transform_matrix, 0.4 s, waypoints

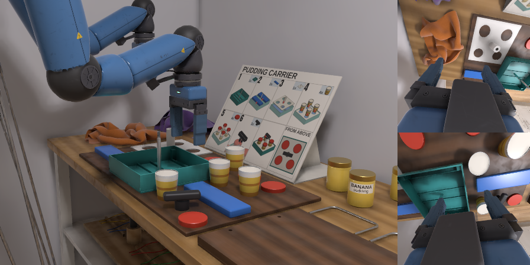R 453 -89 132, 0 0 -100, 3 -100 0, 94. L 540 334 216, 1 0 -100, -2 -100 0, 94. Base. Camera -97 -1034 393, 51 83 -23, 85 -52 0
right matrix: 1.000 0.025 -0.001 0.453 0.025 -1.000 0.000 -0.089 -0.001 0.000 -1.000 0.132; gripper: 0.094
left matrix: 1.000 -0.024 0.008 0.540 -0.024 -1.000 0.002 0.334 0.008 -0.003 -1.000 0.216; gripper: 0.094
base: 0.000 0.000 0.000

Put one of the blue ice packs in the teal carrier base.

right matrix: 0.875 0.484 0.005 0.449 0.484 -0.875 0.001 -0.147 0.005 0.002 -1.000 0.132; gripper: 0.072
left matrix: 0.891 -0.446 0.082 0.495 -0.449 -0.893 0.021 0.310 0.064 -0.055 -0.996 0.212; gripper: 0.073
